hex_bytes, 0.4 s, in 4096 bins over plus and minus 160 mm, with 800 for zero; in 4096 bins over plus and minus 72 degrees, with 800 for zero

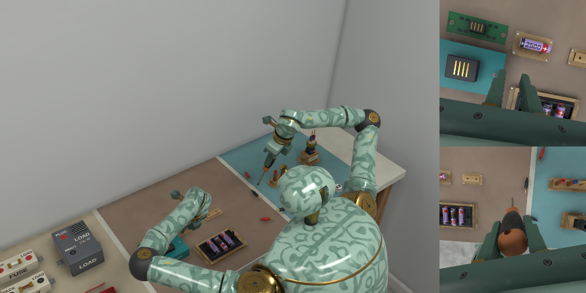R 210 1097 1342, -20 96 20, 61 -4 79, 33. L -90 1282 1174, -21 94 29, 81 0 59, 23. Base. Camera 1373, 1 61 79, 100 -2 0

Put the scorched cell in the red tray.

800800800800800800FFF516B6A717800800800CAD800800800
